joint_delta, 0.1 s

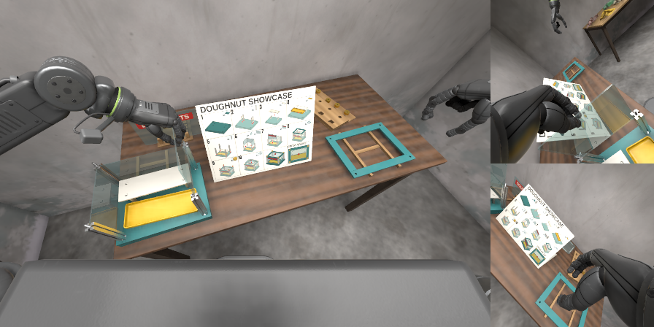R joints 100 101 -81 117 103 -71 -8, 394 -410 386, 0 1 -100, 91 42 0, 40, tips 13 13 105, 20 66 105, 6 65 105, -9 34 56, -18 33 50. L joints 66 72 -60 128 102 -62 -20, 399 171 319, 2 -6 -100, -30 95 -6, 0, tips 13 -35 105, 20 -46 106, 5 -46 106, -8 -34 48, -18 -34 44. Torso joints 793. Base. Head 0 58. Camera 121 -1 668, 52 0 -85, 0 -100 0

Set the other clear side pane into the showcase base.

R501499502499501497501501t500500500i500500500m500499500r500500500l501500499 L496514447504480552477500t502482492i498509497m499508495r500500501l500500500 T498 B500500500
